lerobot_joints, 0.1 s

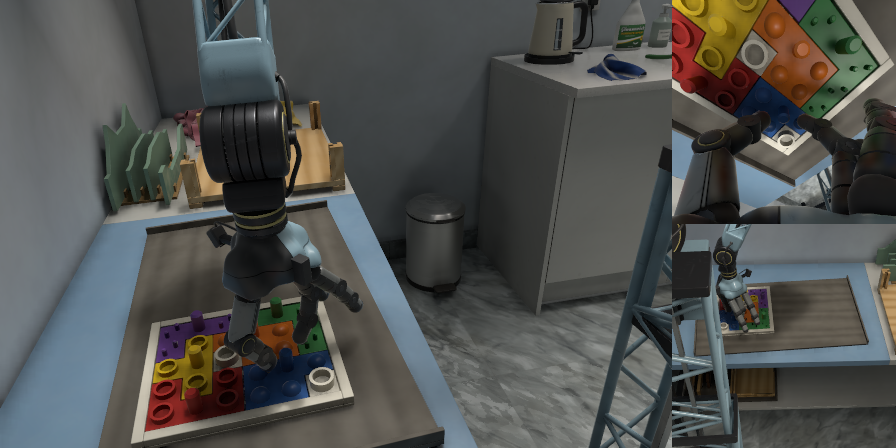R joints 40 80 23 113 66 -26 43, 502 -136 67, -3 -1 -100, -79 -62 3, 36, tips 0 -31 176, 30 108 169, 0 29 177, -30 113 166. Torso joints 883. Camera 507 384 506, -14 -87 -46, -98 20 -6
{"j1.pos": 39.9, "j2.pos": 80.1, "j3.pos": 22.7, "j4.pos": 113.1, "j5.pos": 65.8, "j6.pos": -26.2, "j7.pos": 43.2, "grip.pos": 24, "thumb_x.pos": 0.0, "thumb_y.pos": -30.6, "thumb_z.pos": 175.5, "index_x.pos": 30.3, "index_y.pos": 108.2, "index_z.pos": 169.3, "middle_x.pos": 0.0, "middle_y.pos": 28.6, "middle_z.pos": 177.5, "ring_x.pos": -30.3, "ring_y.pos": 113.2, "ring_z.pos": 166.1, "t1.pos": 882.6}

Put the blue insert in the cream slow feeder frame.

{"j1.pos": 41.1, "j2.pos": 76.7, "j3.pos": 23.9, "j4.pos": 116.9, "j5.pos": 65.2, "j6.pos": -26.7, "j7.pos": 44.2, "grip.pos": 37, "thumb_x.pos": 0.0, "thumb_y.pos": -42.9, "thumb_z.pos": 175.5, "index_x.pos": 30.3, "index_y.pos": 122.3, "index_z.pos": 158.9, "middle_x.pos": 0.0, "middle_y.pos": 39.9, "middle_z.pos": 177.5, "ring_x.pos": -30.3, "ring_y.pos": 123.3, "ring_z.pos": 158.3, "t1.pos": 887.1}
